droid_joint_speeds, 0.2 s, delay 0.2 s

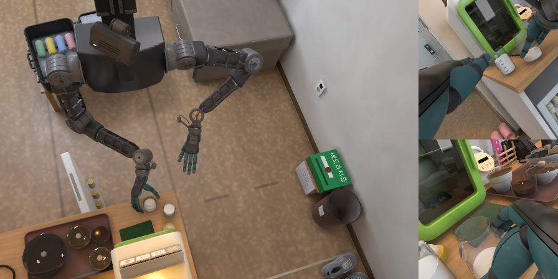R joints 6 3 -46 96 132 69 -48, 532 2 642, 68 39 -62, 51 -86 1, 82, tips 16 -3 124, 21 95 125, 4 94 125, -13 94 121. L joints -2 80 -53 138 -33 -41 94, 364 221 668, 37 -13 -92, -87 30 -39, 29, tips 55 -104 74, 26 -143 97, 4 -153 102, -18 -145 97. Torso joints 389. Base. Camera 944 -30 2274, -37 21 -90, 25 96 13

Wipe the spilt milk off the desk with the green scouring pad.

[-0.08, 0.06, 0.00, 0.16, 0.00, 0.05, -0.05, 0.16, 0.000, 0.000, 0.000, 0.000, 0.000, 0.000, 0.000, 0.000, 0.000, 0.000, 0.000, 0.000, 0.00, 0.00, 0.00, 0.00, -0.01, 0.00, 0.00, 0.70, 0.000, 0.000, 0.000, 0.000, 0.000, 0.000, 0.000, 0.000, 0.000, 0.000, 0.000, 0.000, 0.000, 0.000, 0.000, 0.00]
